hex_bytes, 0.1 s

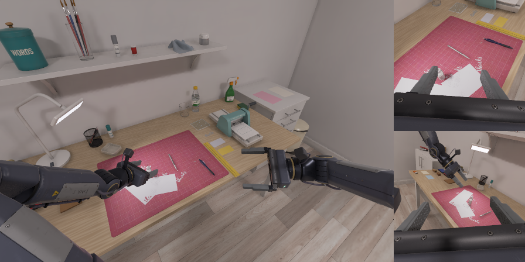R 160 440 365, -97 18 17, 11 -30 95, 110. L -210 564 469, 30 58 76, 89 13 -45, 77. Camera 1500, 0 62 79, 100 0 0

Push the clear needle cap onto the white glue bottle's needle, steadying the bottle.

80080080080080080000087D8388F67917248B855E
